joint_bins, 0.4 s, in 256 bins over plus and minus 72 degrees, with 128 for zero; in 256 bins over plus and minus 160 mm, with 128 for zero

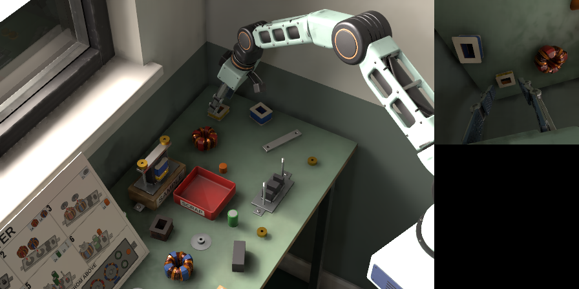R joints 4 60 8 65 0 34 -20, 765 29 818, 36 11 -93, -31 95 0, 63. Torso joints 326. Camera -369 867 2120, 56 -40 -72, -61 -80 -3

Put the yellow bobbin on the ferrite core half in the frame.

128 129 128 128 128 127 128 116 128
